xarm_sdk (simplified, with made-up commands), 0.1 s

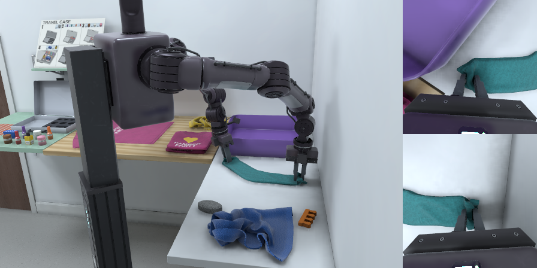R 581 -177 15, -5 4 -100, 79 -61 -6, 14. L 447 122 16, 20 -9 -98, -9 -99 8, 21. Base. Camera -286 -1146 645, 41 85 -33, 89 -45 -4
right.set_servo_cartesian([581.0, -177.4, 15.2, -176.6, -0.1, 52.1])
right.set_gripper_position(108)
left.set_servo_cartesian([447.4, 121.9, 15.7, 175.5, -11.8, -4.1])
left.set_gripper_position(159)
base.move(0.0, 0.0, 0.0)

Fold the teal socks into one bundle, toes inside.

right.set_servo_cartesian([574.3, -174.4, 8.3, -175.9, -0.2, 52.2])
right.set_gripper_position(59)
left.set_servo_cartesian([446.3, 118.1, 11.2, 175.8, -11.5, -4.1])
left.set_gripper_position(137)
